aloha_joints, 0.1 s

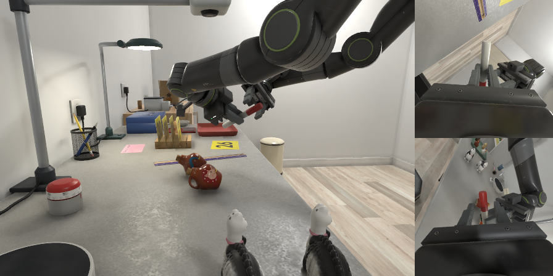R joints 38 -3 42 67 -96 -163, 520 31 180, -35 87 -36, 39 48 78, 45. L joints 34 5 49 66 -92 25, 552 55 153, -17 -85 -50, 50 -51 70, 16. Torso joints 841. Camera 115 663 259, 66 -72 -22, -74 -67 -1
[0.591, 0.091, 0.847, 1.151, -1.599, 0.432, 0.14, 0.657, -0.045, 0.740, 1.177, -1.684, -2.836, 0.41, 0.841]

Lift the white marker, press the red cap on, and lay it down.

[0.565, 0.106, 0.908, 1.119, -1.626, 0.439, 0.00, 0.674, 0.012, 0.750, 1.220, -1.731, -2.825, 0.41, 0.841]
